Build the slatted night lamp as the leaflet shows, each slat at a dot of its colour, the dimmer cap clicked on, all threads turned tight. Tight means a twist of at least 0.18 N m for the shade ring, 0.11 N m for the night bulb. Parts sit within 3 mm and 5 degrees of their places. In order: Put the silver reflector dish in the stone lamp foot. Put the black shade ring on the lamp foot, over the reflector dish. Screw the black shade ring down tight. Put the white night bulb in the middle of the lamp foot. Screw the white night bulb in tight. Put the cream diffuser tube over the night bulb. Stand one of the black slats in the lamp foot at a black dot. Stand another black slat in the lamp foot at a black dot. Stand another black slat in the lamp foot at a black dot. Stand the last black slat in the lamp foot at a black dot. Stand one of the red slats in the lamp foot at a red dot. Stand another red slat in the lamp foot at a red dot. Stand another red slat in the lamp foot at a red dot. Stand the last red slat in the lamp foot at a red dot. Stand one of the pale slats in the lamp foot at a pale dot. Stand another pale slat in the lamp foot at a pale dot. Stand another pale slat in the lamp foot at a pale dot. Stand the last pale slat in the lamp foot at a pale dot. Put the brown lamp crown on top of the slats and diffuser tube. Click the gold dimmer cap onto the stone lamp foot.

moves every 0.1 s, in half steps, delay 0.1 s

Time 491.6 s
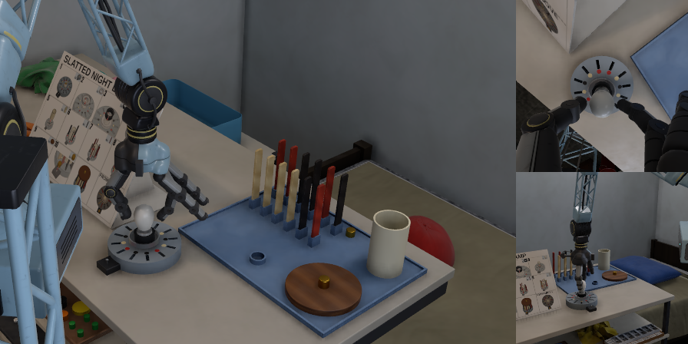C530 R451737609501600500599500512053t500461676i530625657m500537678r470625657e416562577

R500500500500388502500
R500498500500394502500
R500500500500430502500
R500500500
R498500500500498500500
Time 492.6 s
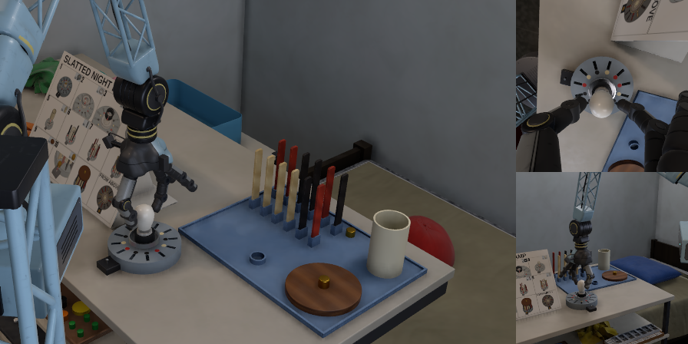C530 R451737609500600500557500582053t500461676i530625657m500537678r470625657e429560575

R500500502
hold
R500500500
Rt500501500m500498500
Rt500505500m500494500
Rt500508500
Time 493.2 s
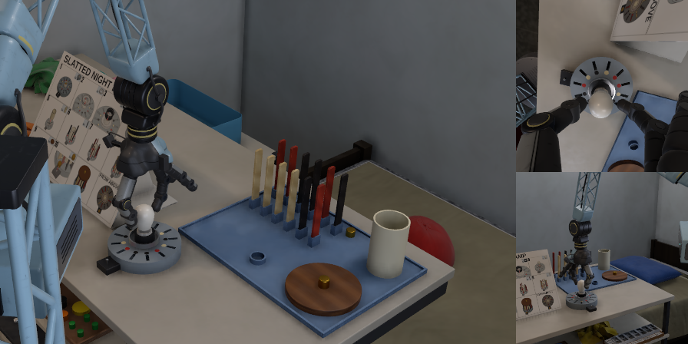C530 R451737610500600500557500582052t500461676i530625657m500536678r470625657e429560575

Rt500505500m500494500
Rt500499500m500494500
Rt500501499m500497499
Rt500505499i500498502m500494498r500496503
Rt500509498i500494506m500491497r500493506
Rt500509498i500493506m500490497r500493506
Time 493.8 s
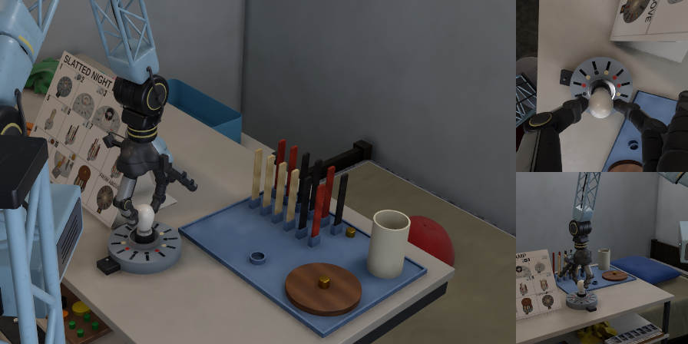C530 R451737610500600500557500582042t500464676i530625657m500530678r470624657e429560575

Rt500509498i500492506m500489497r500492506
R500500500502506500500i500492506r500492506
R500500500502542500500i500492506r500492506
R500500500500584500500i500492505r500492505
R500500500498608500500i500492505r500492505
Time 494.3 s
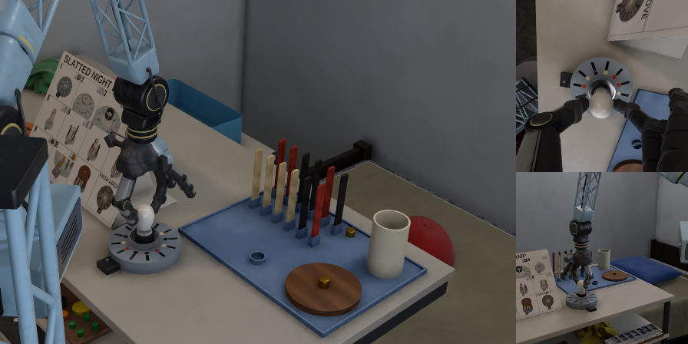C530 R451737609500600501567500574040t500466676i530613666m500529678r470613666e428560575

R500500500500612498500i500492505r500492505
R500500498500612498500i500492505r500492505
R500500498500612498500i500492504r500492505e430518515
R498502500500608498500
R498500500500604498500
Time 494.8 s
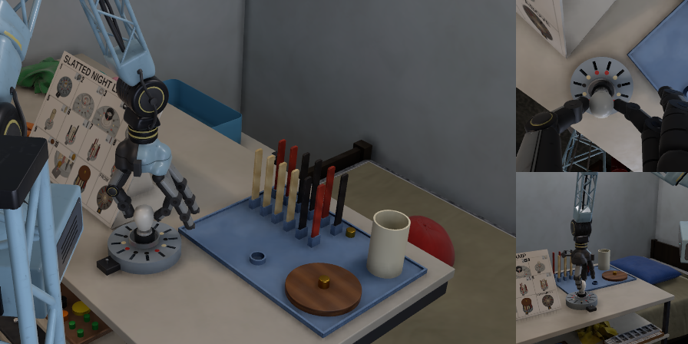C530 R451737609500600500598500481040t500466676i530601674m500529678r470601674e414563578

R500500498500600498500i500496502r500499500
R498502500498596500500
R498500500498592500500
R498500500500590498500r500498500
R498500500500590498500
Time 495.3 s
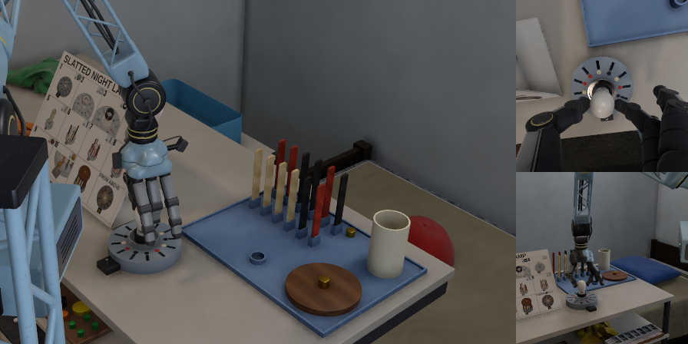C530 R451737609500600500544500410040t500467675i530595676m500530678r470598675e399569581

R498500500500588498500r500497501
R498502500500586500500e455526505
R498500500500586500500
R498502500498586500500e435544505
R498502502498586500500e403574506
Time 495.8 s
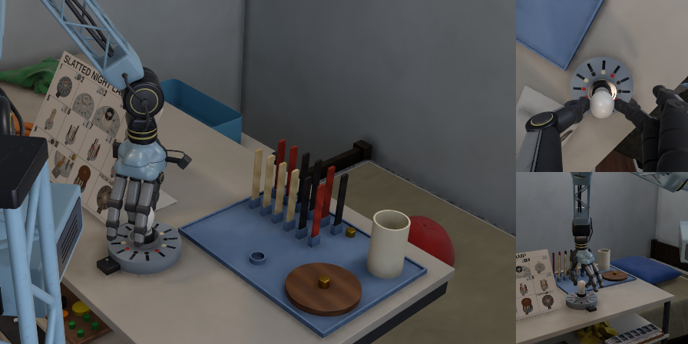C530 R450737609500600500465500406040t500467675i530595676m500530678r470595676e388575582

R496500502500562498500e415570503
R496500502500528498500
R500500500500506500500
hold
hold
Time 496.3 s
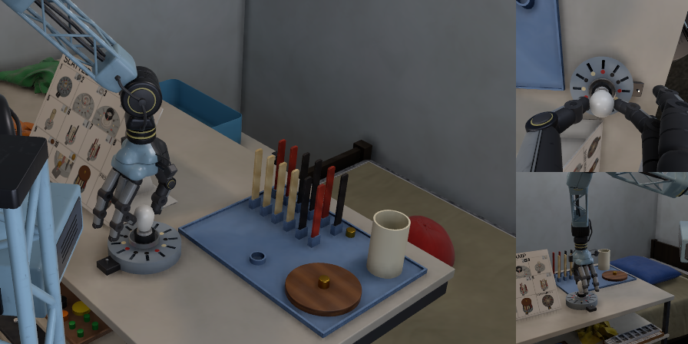C530 R450737609500600500427500432040t500467675i530595676m500530678r470594676e373586582

Rt500503500m500494499
Rt500499500m500501500
hold
Rm500501500
Rt500499500
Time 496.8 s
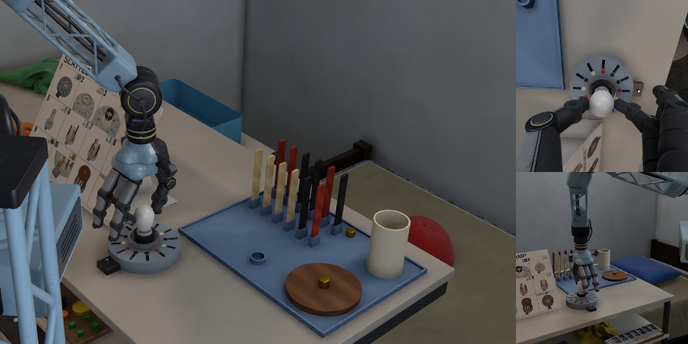C530 R450737609500600500427500431043t500466676i530595676m500531678r470594676e373586582

Rt500498500m500501500
Rt500495500i500504498m500506500r500504498
Rt500494500i500516491r500515492
R500500500t500496500i500520488r500520489
Rt500499500i500520487m500501500r500520488
R500500498500478500500i500515489r500516488e528480501
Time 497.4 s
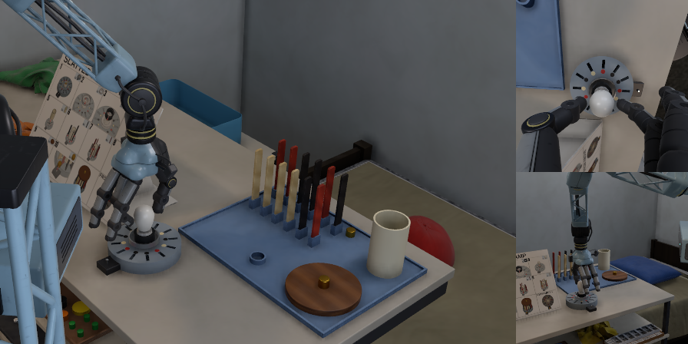C530 R450737609500600500428500431053t500461676i530607670m500537678r470606670e373586582

R500500498500444502500i500511492r500511491e577440498
R502498498500420502500r500507494e609420494
R504498500500412500500i500504497r500504497
R500498500500410500500
R496498500500410502500
